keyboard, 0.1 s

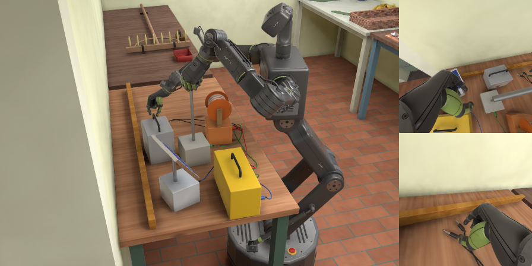R -271 986 1788, -15 93 -33, -90 1 44, 15, tips 15 26 125, 15 68 126, 7 44 74, -10 40 66, -22 39 59. L -45 645 1378, 6 91 42, 86 -26 44, 16, tips 15 -25 124, 15 -69 125, 7 -43 74, -10 -41 66, -21 -39 59. Base. Camera 1891, -2 53 85, 100 3 0

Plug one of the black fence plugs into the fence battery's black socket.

R> a1 f8 s2 x1 L> x1
